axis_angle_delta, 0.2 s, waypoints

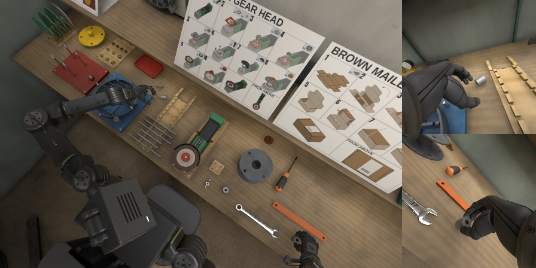R 331 -552 59, 0 0 -100, 100 8 0, 17, tips 13 24 104, 21 54 105, 5 53 105, -8 36 47, -18 35 42. L 500 336 65, 19 -40 -90, -96 -27 -8, 40, tips 12 -13 104, 20 -66 106, 5 -65 105, -8 -33 55, -18 -33 50. Base. Camera 190 -158 1013, 29 18 -94, 57 -82 2

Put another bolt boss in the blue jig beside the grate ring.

right position: 0.0 0.0 0.0; gripper: 0.2; thumb: 0.2 2.1 -0.8; index: -0.2 -1.1 -0.4; middle: -0.1 -0.9 -0.4; ring: 0.0 0.0 0.0; little: 0.0 0.0 0.0
left position: 1.7 -0.1 -0.6; rotation: -0.42 -0.08 0.91 12.7; gripper: 4.0; index: 0.0 0.0 -0.1; ring: 0.0 0.0 0.0; little: 0.0 0.0 -0.1
